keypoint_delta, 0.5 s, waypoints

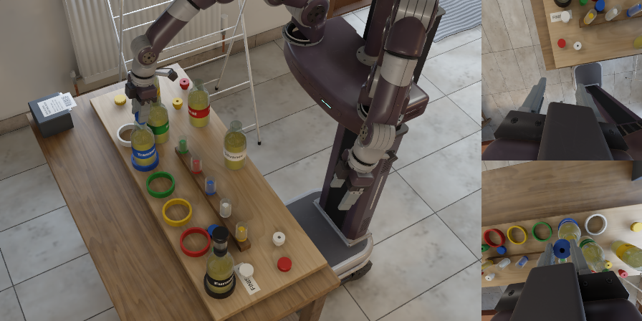R -252 1214 1174, -14 98 -11, -54 2 84, 32. L 294 1142 844, -20 98 -3, -17 -1 99, 60. Base. Camera 1478, 3 77 64, 100 -4 0

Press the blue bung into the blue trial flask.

R489503517481502529517501476 L500500500499500500499500500 B500500500
